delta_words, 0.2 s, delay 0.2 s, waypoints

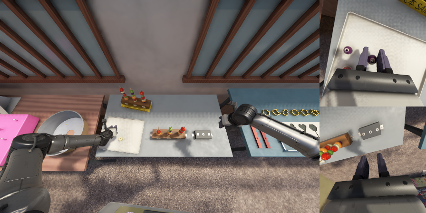R 380 623 177, 0 100 0, 99 0 -10, 24. L -380 874 225, -3 78 63, 100 0 5, 25. Base. Head 6 64. Camera 941, 0 90 43, 100 0 0

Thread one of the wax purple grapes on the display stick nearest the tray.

R right 0 tipaway 0 L right 66 up 59 near 14 tipaway 0 close 5 B500500500 E500500
